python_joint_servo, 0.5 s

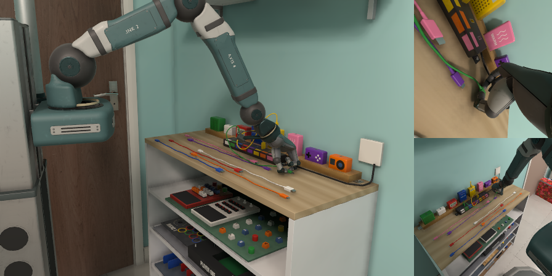R joints 7 55 98 -15 -33, 676 -79 -2, 12 -34 -93, 95 33 0, 2, tips 19 34 105, 19 58 107, 6 44 71. Torso joints 712. Base. Camera 89 -1000 376, 31 92 -24, 95 -32 1
arm.servo_j([0.118, 0.965, 1.712, -0.265, -0.576])
arm.gripper.move(0.002)
arm.move_thumb(0.019, 0.034, 0.105)
arm.move_index(0.019, 0.058, 0.107)
arm.move_middle(0.006, 0.044, 0.071)
torso.move(0.712)
base.move(0.000, 0.000, 0.000)

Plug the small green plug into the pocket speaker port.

arm.servo_j([0.119, 0.956, 1.716, -0.262, -0.576])
arm.gripper.move(0.000)
arm.move_thumb(0.017, 0.035, 0.105)
arm.move_index(0.019, 0.055, 0.106)
arm.move_middle(0.007, 0.044, 0.067)
